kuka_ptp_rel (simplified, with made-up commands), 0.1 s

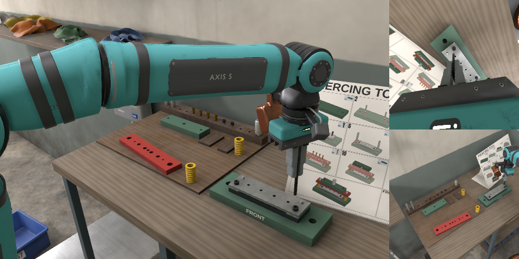R joints 39 3 96 0 81 -87, 547 -398 143, 0 0 -100, -73 68 0, 5. Base. Camera -111 -486 572, 81 39 -45, 40 -91 -6

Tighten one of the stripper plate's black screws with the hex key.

PTP_REL {A1 0.01, A2 -0.03, A3 0.08, A4 0.00, A5 -0.05, A6 -0.01}
GRIP(0.0)
